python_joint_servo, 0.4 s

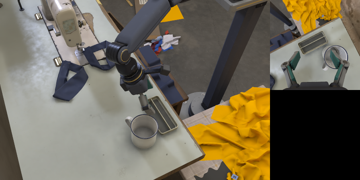R joints -13 87 40 22 -22 92 50, 606 247 113, -38 18 -91, 42 91 1, 90. Camera 881 671 812, -28 -54 -79, -90 44 1
arm.servo_j([-0.219, 1.512, 0.706, 0.385, -0.388, 1.608, 0.873])
arm.gripper.move(0.090)

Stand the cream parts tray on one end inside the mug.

arm.servo_j([-0.196, 1.399, 0.661, 0.644, -0.483, 1.465, 0.696])
